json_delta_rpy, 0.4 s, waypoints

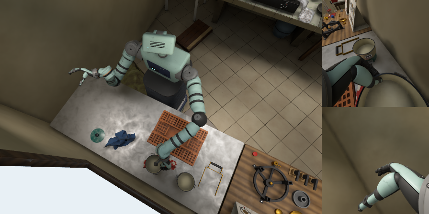R 498 -358 474, 95 -30 -11, -28 -94 21, 81, tips 13 -10 103, 18 89 104, 3 90 105. L 666 367 160, 51 -27 -82, 9 -93 36, 0, tips 13 -32 104, 15 -42 105, 3 -44 105. Base. Camera 657 400 1430, -27 -20 -94, -53 85 -3

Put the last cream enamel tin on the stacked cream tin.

{"right": {"position": {"x": 0.0, "y": 0.2, "z": 0.0}}, "left": {"position": {"x": -34.8, "y": 109.6, "z": 23.3}, "rotation": {"roll": 0.0, "pitch": 0.5, "yaw": 26.1}, "thumb": {"thumb_x": 5.8, "thumb_y": -20.2, "thumb_z": -9.1}, "index": {"index_x": 0.9, "index_y": 12.7, "index_z": -6.3}, "middle": {"middle_x": 0.5, "middle_y": 7.2, "middle_z": -3.7}}}
